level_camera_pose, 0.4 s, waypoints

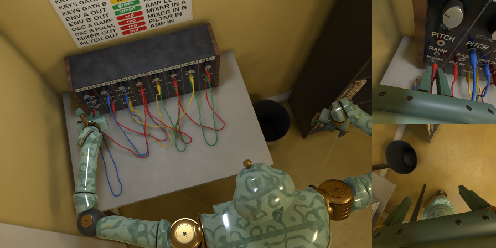R 523 1425 516, 1 100 0, 88 -1 -47, 110. L -447 1291 548, -18 64 74, 97 0 24, 12. Base. Camera 2227, -5 93 36, 100 6 0
R631856379501600500588499453110 L388823387482564574597500524012 B500500500

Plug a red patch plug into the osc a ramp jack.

L387823393481564575597500525000
